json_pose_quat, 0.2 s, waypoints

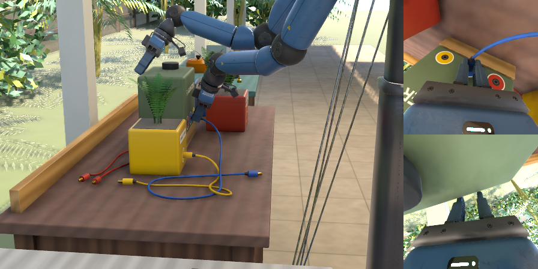R 697 -220 1071, 53 30 -79, -15 95 26, 30. L 503 -231 912, 38 -33 -86, 2 94 -35, 16. Base. Camera 282 1666 1361, 10 -96 -26, -99 -11 -1
{"right": {"position": [0.697, -0.220, 1.071], "rotation": [0.286, -0.035, 0.946, 0.148], "gripper": 0.030}, "left": {"position": [0.503, -0.231, 0.912], "rotation": [0.191, -0.023, 0.965, -0.177], "gripper": 0.016}, "base": [0.000, 0.000, 0.000]}

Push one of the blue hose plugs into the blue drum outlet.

{"right": {"position": [0.688, -0.220, 1.056], "rotation": [0.262, -0.040, 0.953, 0.149]}, "left": {"position": [0.521, -0.232, 0.916], "rotation": [0.216, -0.033, 0.959, -0.182], "gripper": 0.000}}
